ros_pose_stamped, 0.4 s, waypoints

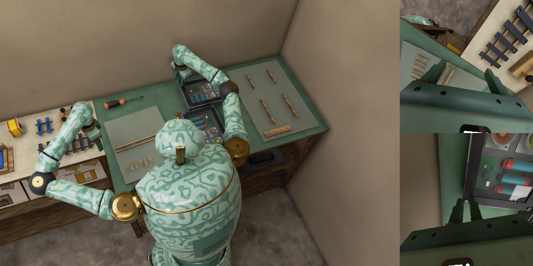R 689 -280 856, 0 -1 -100, -98 -18 0, 16. L 524 241 916, 0 0 -100, 98 21 0, 90. Base. Camera -296 251 2138, 44 -30 -85, -50 -86 5
right_pose: {position: {x: 0.6888, y: -0.2805, z: 0.8564}, orientation: {x: 0.768, y: -0.640, z: 0.005, w: 0.002}}
right_gripper: {position: 0.0157}
left_pose: {position: {x: 0.5242, y: 0.2412, z: 0.9159}, orientation: {x: -0.629, y: -0.778, z: 0.000, w: 0.002}}
left_gripper: {position: 0.0902}
base: {forward: 0.0000, left: 0.0000, turn_left: 0.000}

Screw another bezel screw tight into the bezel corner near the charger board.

right_pose: {position: {x: 0.6887, y: -0.2801, z: 0.8563}, orientation: {x: 0.858, y: -0.514, z: 0.004, w: 0.002}}
right_gripper: {position: 0.0000}
left_pose: {position: {x: 0.5240, y: 0.2415, z: 0.9158}, orientation: {x: -0.630, y: -0.777, z: 0.001, w: -0.004}}
base: {forward: 0.0000, left: 0.0001, turn_left: 0.000}
